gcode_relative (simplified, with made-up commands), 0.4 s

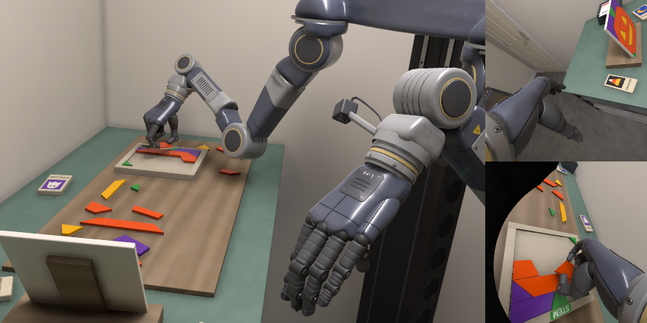R 271 -573 55, -1 1 -100, 97 23 -1, 18, tips 18 24 107, 17 68 108, 6 45 62, -10 42 56, -22 42 51. L 517 277 198, 0 0 -100, -100 0 0, 96, tips 15 12 123, 21 -106 124, 4 -106 125, -13 -107 122, -28 -104 102. Base. Camera 911 596 517, -58 -73 -35, -80 60 7

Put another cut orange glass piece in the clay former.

T1 G91 G1 X41.6 Y-26.8 Z-7.5 A-0.1 B0.1 C25.5 S2.2
T2 G91 G1 X0.3 Y-0.4 Z0.0
